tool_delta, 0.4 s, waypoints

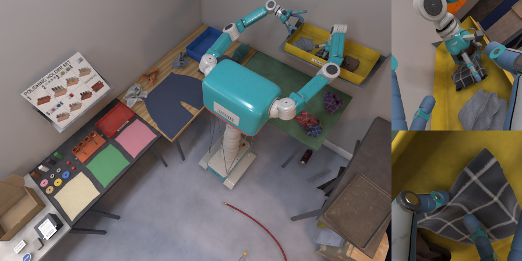R 787 1134 1112, 11 99 12, 64 -16 75, 27, tips 0 -20 123, 95 0 109, 0 20 123, -96 0 109. L 581 969 1224, 77 19 -61, -62 0 -79, 79, tips 0 46 124, 90 0 114, 0 -46 123, -95 0 110. Base. Camera 2350, -7 89 45, 100 8 0

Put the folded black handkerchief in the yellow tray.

R500501498501499500499t500500500i501500499m500500500r500500500 L500500500t500500500i504500496m500500500r498500498
